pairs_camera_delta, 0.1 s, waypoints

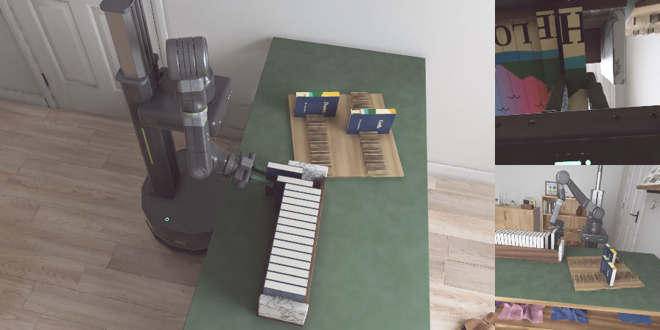R 75 46 1431, 94 34 10, 22 -78 58, 24. Base. Camera 1281, 0 -60 -80

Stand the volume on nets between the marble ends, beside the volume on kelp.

position x=+6 y=+14 z=+0 rotation rx=+0.0 ry=+0.2 rz=-0.2 grip=-24 | base forward=+0 left=+0 turn_left=+0.1
